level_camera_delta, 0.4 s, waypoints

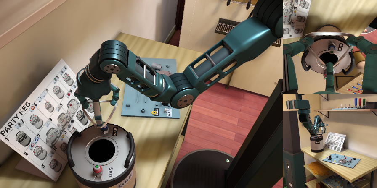R -129 599 488, 1 100 0, 93 -1 -37, 83, tips 0 -50 152, 43 25 152, -43 25 153. Base. Camera 1705, 0 73 68, 100 0 0

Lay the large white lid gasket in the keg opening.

R507508409499465501504t500498500i501501500m498502500 B500500500
